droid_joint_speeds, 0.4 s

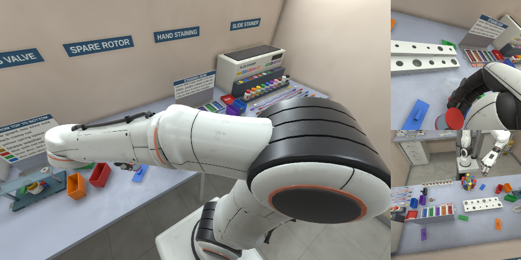R joints -41 -13 126 -63 84 80, 430 149 189, 0 2 -100, 66 -75 -1, 33, tips 21 39 176, 34 94 178, 8 94 177, -14 60 80, -31 59 72. Torso joints 433. Base. Head -32 45. Camera 10 114 702, 60 -37 -70, -52 -85 0

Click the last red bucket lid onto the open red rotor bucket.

[0.50, -0.15, -0.05, -0.08, 0.33, -0.14, 0.87, 0.000, 0.000, 0.000, 0.000, 0.000, 0.000, 0.000, 0.000, 0.000, 0.000, 0.000, 0.000, 0.000, 0.000, 0.000, 0.000, 0.000, 0.000, 0.000, 0.00, 0.00]
